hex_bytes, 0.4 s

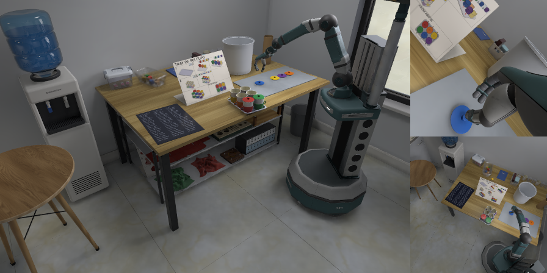R 375 791 2023, 0 100 -1, -74 1 68, 26, tips 15 26 124, 21 67 125, 4 67 125. Base. Camera 1678, -2 56 83, 100 4 0

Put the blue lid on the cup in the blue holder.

6F2887AD97FB7FF874BA4800800800800800800800800800800800800
